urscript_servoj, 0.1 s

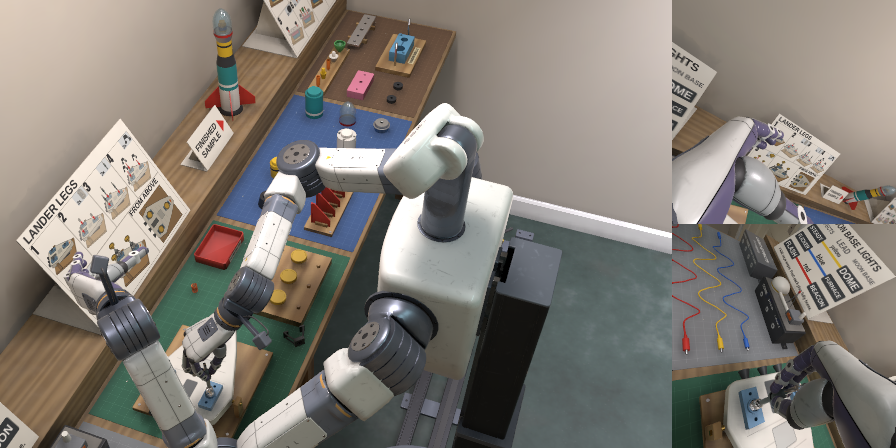R joints 74 5 -97 100 39 -62 59, 449 172 997, 5 1 -100, 68 73 4, 2, tips 15 38 124, 24 53 125, 6 57 125, -10 42 56, -22 42 51. L joints 45 35 4 113 71 -86 86, 565 223 1358, 21 -94 -26, -93 -27 26, 96, tips 15 12 123, 21 -106 124, 4 -106 125, -13 -107 122, -28 -104 102. Torso joints 820. Camera -85 924 2364, 23 -65 -72, -94 -34 1
servoj([1.2935, 0.0868, -1.6954, 1.7402, 0.6771, -1.0847, 1.0311]) # right
rq_move(250) # right
set_thumb([0.015, 0.038, 0.124]) # right
set_index([0.024, 0.053, 0.125]) # right
set_middle([0.006, 0.057, 0.125]) # right
set_ring([-0.010, 0.042, 0.056]) # right
set_little([-0.022, 0.042, 0.051]) # right
servoj([0.7810, 0.6185, 0.0766, 1.9691, 1.2322, -1.5059, 1.4992]) # left
rq_move(0) # left
set_thumb([0.015, 0.012, 0.123]) # left
set_index([0.021, -0.106, 0.124]) # left
set_middle([0.004, -0.106, 0.125]) # left
set_ring([-0.013, -0.107, 0.122]) # left
set_little([-0.028, -0.104, 0.102]) # left
set_torso([0.820])

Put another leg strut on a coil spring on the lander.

servoj([1.2823, 0.0883, -1.7046, 1.7439, 0.6460, -1.0839, 1.0430]) # right
rq_move(255) # right
set_thumb([0.016, 0.048, 0.120]) # right
set_index([0.023, 0.048, 0.124]) # right
set_middle([0.006, 0.050, 0.122]) # right
set_ring([-0.010, 0.043, 0.056]) # right
set_little([-0.022, 0.041, 0.051]) # right
